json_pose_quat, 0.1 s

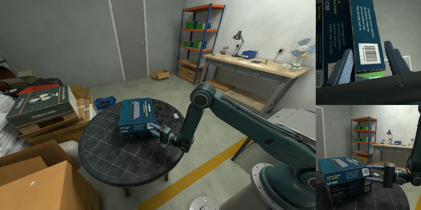R 512 274 883, 88 47 3, -5 4 100, 53. Camera 97 458 1383, 71 -39 -58, -48 -88 0
{"arm": {"position": [0.512, 0.274, 0.883], "rotation": [0.387, 0.342, 0.607, 0.604], "gripper": 0.053}}

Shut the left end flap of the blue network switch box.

{"arm": {"position": [0.514, 0.274, 0.884], "rotation": [0.388, 0.340, 0.606, 0.605], "gripper": 0.052}}
